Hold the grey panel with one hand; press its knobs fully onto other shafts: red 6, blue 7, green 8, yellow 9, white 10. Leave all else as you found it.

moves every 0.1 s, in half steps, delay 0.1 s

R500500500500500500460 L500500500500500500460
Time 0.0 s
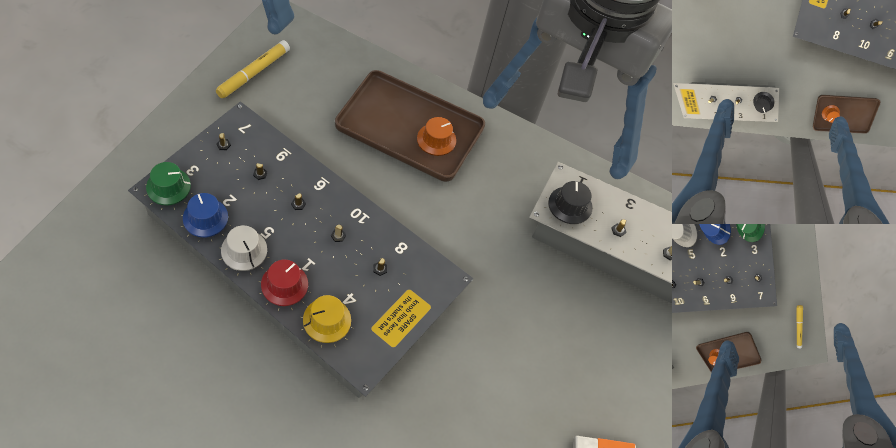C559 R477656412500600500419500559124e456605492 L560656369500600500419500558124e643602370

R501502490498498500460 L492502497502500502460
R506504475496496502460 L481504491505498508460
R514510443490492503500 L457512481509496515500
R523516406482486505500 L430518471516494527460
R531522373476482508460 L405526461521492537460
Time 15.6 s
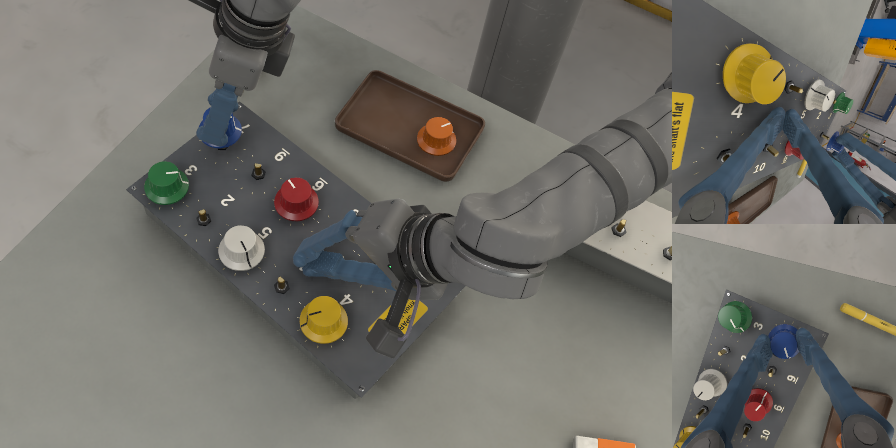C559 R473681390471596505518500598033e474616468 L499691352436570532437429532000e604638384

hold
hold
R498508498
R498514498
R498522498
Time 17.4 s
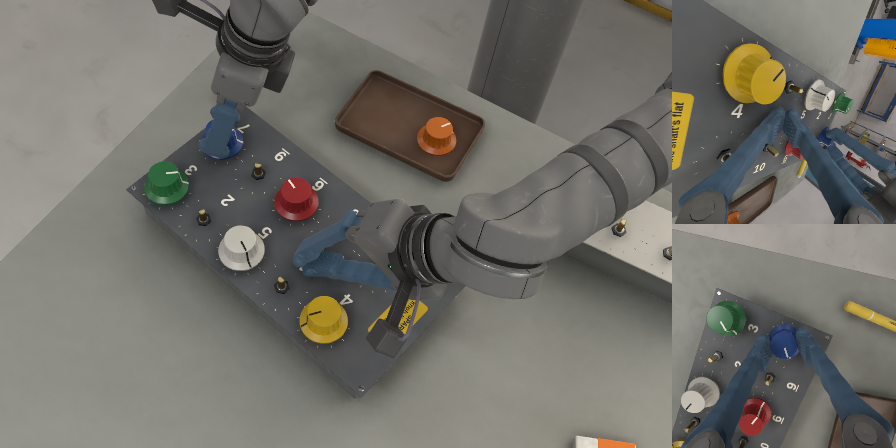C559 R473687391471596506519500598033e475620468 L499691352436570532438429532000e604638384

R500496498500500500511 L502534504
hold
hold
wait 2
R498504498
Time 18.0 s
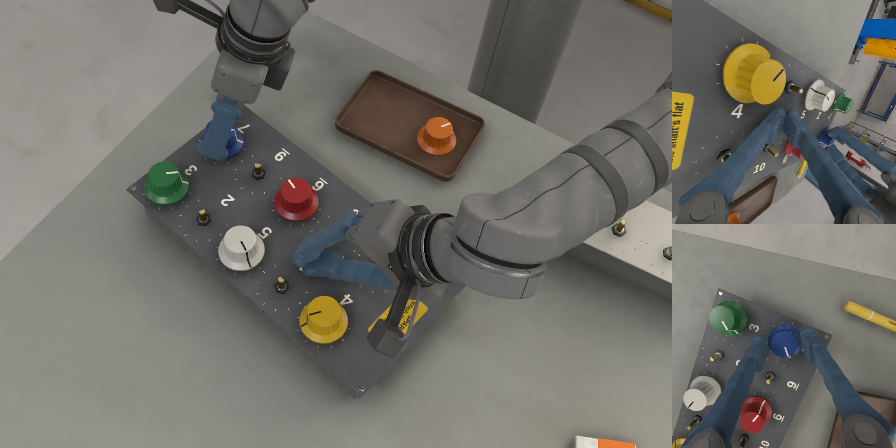C559 R473687390471596505519500598044e475619468 L499691352436570532438429532000e604638384

R498502498
R498490498
R498476498
R491464491500498504500
R483462481502496506500
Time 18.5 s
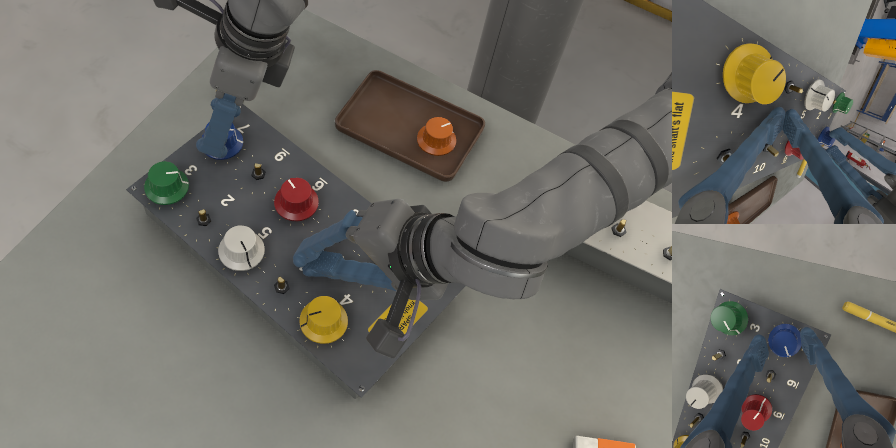C559 R472685390471596505519500598044e474619468 L499691352436570532438429532000e605638383

R465472460503492512500
R450484441503492514500
R437494426501490516500
R432500423501490518500
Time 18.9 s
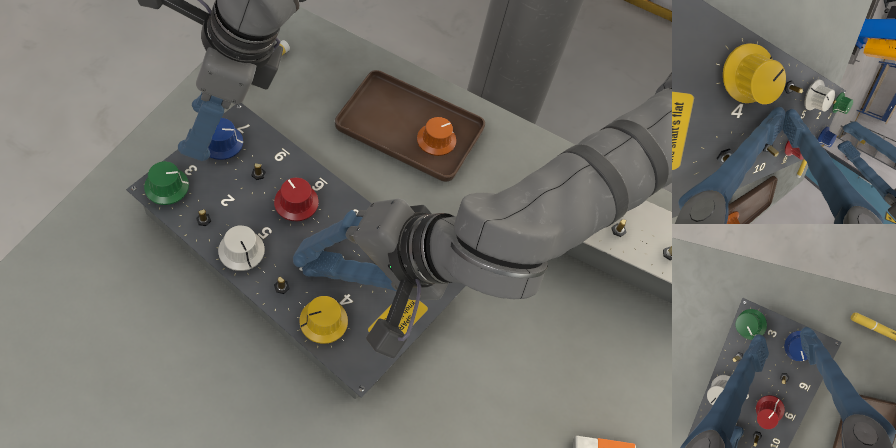C559 R467680384466594506516500599044e478616465 L499691352436570532438429532000e604638384

R443506436501490518500
R461512455501492516500
R476522476
R487532487
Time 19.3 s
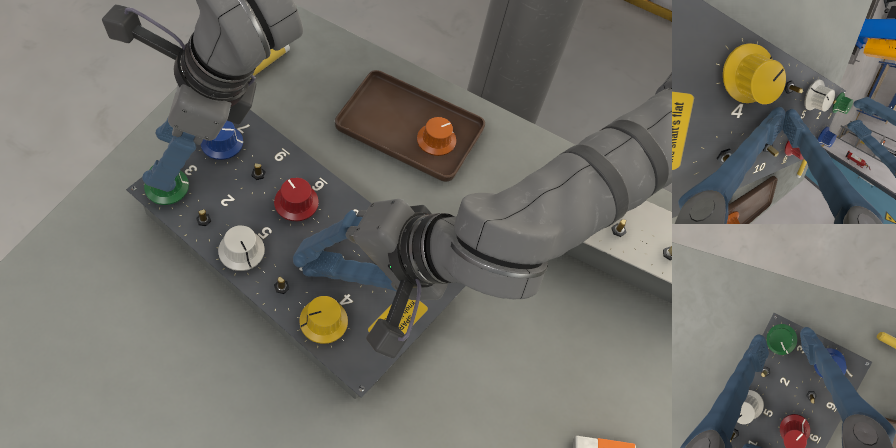C559 R459681375458591505511499599044e490615455 L499691352436570532438429532000e605638384

R494540494
R498538496
R498528498
R498518498
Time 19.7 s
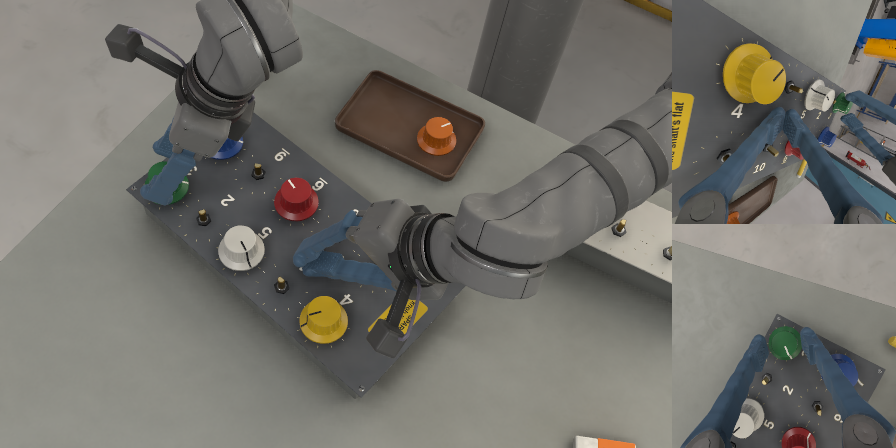C559 R458686375457590505510500599044e493617454 L499691352436570532438429532000e605638383

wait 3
R498502498500500500460
R498502498500500500460
R500502498500500500460
hold
